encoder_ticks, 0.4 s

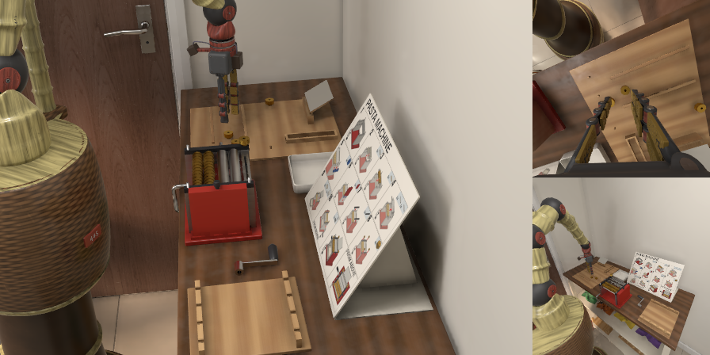R joints -62 16 43 82 0 38 52, 298 502 95, -1 0 -100, -16 99 0, 40. Torso joints 272. Base. Camera 1177 -1131 1026, -37 77 -52, 91 40 -5
1345,2232,2543,2983,2053,2483,2642,40,272,0,0,2048

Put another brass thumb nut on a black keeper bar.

1335,2258,2548,2966,2062,2466,2592,40,272,0,0,2048
